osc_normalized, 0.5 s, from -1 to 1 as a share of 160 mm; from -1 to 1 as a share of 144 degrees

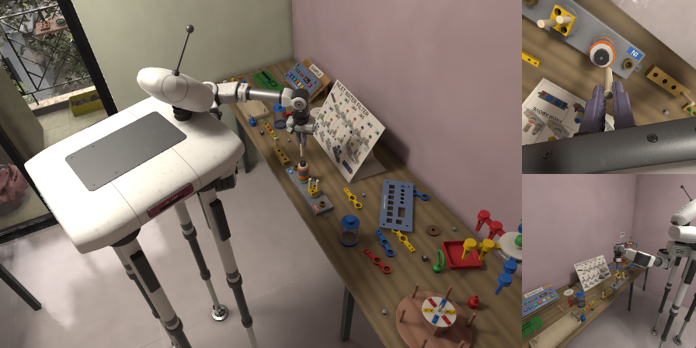R 661 20 223, 1 1 -100, -48 87 0, 11. Base. Camera -228 -920 1334, 41 58 -70, 76 -65 -10

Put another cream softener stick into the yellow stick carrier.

[-0.133, -0.584, -0.116, -0.001, 0.002, -0.007, 0.98, 0.000, 0.000, 0.000]
